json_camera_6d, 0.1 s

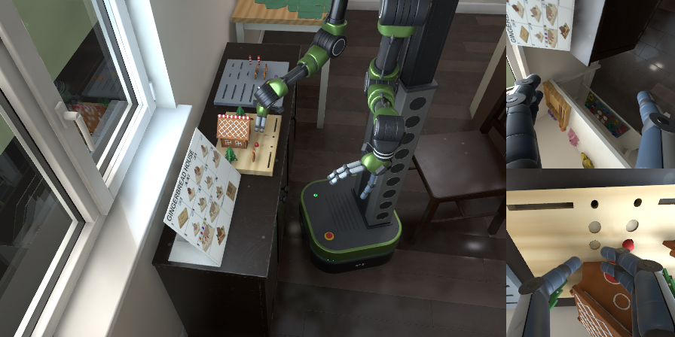R 28 -186 1840, -13 64 76, -10 75 -65, 26, tips 0 -22 145, 12 22 147, -12 21 147. L 302 58 1338, -61 65 45, 77 38 51, 126, tips 0 75 145, 12 -74 147, -12 -74 147. Base. Camera 2161, -5 -65 -76
{"right": {"position": [0.028, -0.186, 1.840], "rotation": [0.986, 0.161, 0.040, -0.097, 0.755, -0.649], "gripper": 0.026, "thumb": [0.000, -0.022, 0.145], "index": [0.012, 0.022, 0.147], "middle": [-0.012, 0.021, 0.147]}, "left": {"position": [0.302, 0.058, 1.338], "rotation": [-0.163, -0.655, 0.738, 0.775, 0.378, 0.507], "gripper": 0.126, "thumb": [0.000, 0.075, 0.145], "index": [0.012, -0.074, 0.147], "middle": [-0.012, -0.074, 0.147]}, "base": [0.000, 0.000, 0.000]}

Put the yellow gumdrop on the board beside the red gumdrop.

{"right": {"position": [0.045, -0.246, 1.883], "rotation": [0.944, 0.304, -0.124, -0.314, 0.724, -0.614], "gripper": 0.026, "thumb": [0.000, -0.022, 0.145], "index": [0.012, 0.021, 0.147], "middle": [-0.012, 0.021, 0.147]}, "left": {"position": [0.302, 0.058, 1.338], "rotation": [-0.163, -0.655, 0.738, 0.774, 0.378, 0.507], "gripper": 0.126, "thumb": [0.000, 0.075, 0.145], "index": [0.012, -0.074, 0.147], "middle": [-0.012, -0.074, 0.147]}, "base": [0.000, 0.000, 0.000]}
